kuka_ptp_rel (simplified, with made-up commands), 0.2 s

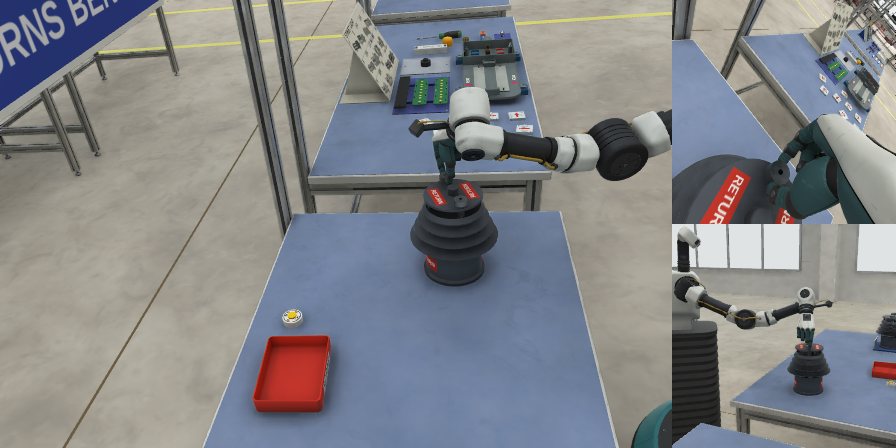R joints 61 25 50 -25 -106 77, 531 -564 225, 0 0 -100, -28 -96 0, 12, tips 16 28 124, 15 66 125, 6 44 71, -10 40 63, -21 40 57. Torso joints 344. Base. Camera 1222 419 923, -32 -77 -56, -88 46 -12

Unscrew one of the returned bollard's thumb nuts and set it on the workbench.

PTP_REL {A1 -6.75, A2 3.19, A3 12.18, A4 8.50, A5 3.32, A6 -14.43}
GRIP(0.0)
SET_index({index_x 0.0, index_y -0.9, index_z -0.1})
SET_middle({middle_x 0.0, middle_y 0.0, middle_z -0.9})
SET_ring({ring_x 0.0, ring_y 0.0, ring_z -1.3})
SET_little({little_x -0.2, little_y -0.1, little_z -1.0})
